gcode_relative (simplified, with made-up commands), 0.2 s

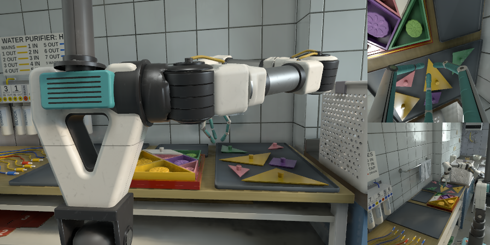R 518 -263 112, 25 -13 -96, 69 -67 27, 28, tips 0 -20 199, 18 11 200, -18 10 200. Base. Camera -410 -253 324, 98 13 -15, 13 -99 -4

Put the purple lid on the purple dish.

G91 G1 X-1.8 Y-45.1 Z0.1 A1.3 B2.9 C-5.5 S28.5
